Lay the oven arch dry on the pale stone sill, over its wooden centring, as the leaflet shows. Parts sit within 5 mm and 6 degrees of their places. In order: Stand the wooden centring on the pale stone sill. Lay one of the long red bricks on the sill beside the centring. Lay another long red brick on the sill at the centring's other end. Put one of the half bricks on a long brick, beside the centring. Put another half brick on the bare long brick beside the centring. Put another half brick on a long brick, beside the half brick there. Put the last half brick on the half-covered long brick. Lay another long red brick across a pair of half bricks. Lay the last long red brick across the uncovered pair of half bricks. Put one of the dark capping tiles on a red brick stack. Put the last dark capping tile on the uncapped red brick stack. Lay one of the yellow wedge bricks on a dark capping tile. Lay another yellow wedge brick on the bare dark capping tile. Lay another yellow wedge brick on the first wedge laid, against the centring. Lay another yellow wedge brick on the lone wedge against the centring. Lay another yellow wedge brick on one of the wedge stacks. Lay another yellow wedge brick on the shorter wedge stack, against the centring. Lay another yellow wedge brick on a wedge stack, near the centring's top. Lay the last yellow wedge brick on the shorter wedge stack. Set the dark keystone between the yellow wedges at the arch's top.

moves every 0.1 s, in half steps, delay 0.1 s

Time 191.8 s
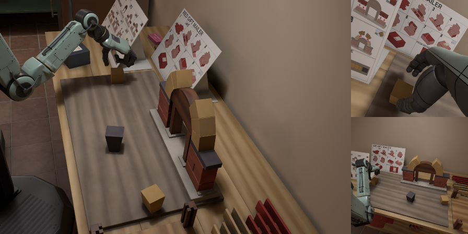C540 R463703573495598517597500524073t519510649i531602650m509602650r487548580e387685493

R500550500
R500554500t500502500i500498500m500498500
R501548499t500505500i500494500m500495500
R501534499t500505500m500495500
R500518500t500505500i500495500m500495500
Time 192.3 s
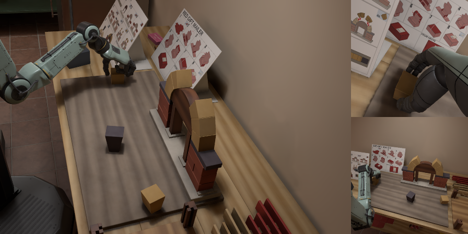C540 R464716573495598517597501524066t520513649i531599650m508599650r487548580e384686490

Rt500504500i500495500m500495500
Rt500504500i500495500m500495500
Rt500504500i500495500m500495500
Rt500504500i500495500m500495500
Rt500504500i500495500m500495500
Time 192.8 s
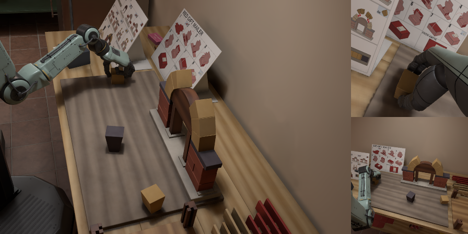C540 R463717573495598517597500524053t520519649i531591650m508592650r487548580e383686489

Rt500501500i499500500m500499500
Rt501511498i499496499m500495498r500500498
R500498500t501522496i499491498m499491497r500500496
R500480497t502529494i499487498m499487496
R504458493500500497500t502527494i499487498r500500496
R514434480500500494500t502528494i499485498m500485496r500500497
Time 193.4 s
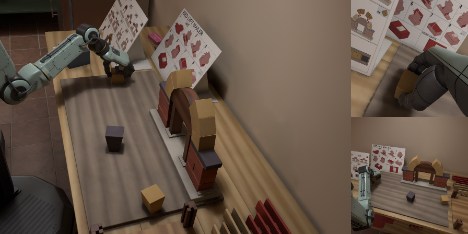C540 R463716573495598517597501524049t519522648i531590650m508590650r487548576e384686489

R524418468497500491500i499485497r500500497
R533414457497500489500r500501497
R537416450497500486500
R539418445497500486500r500501497
R537418447496500487500
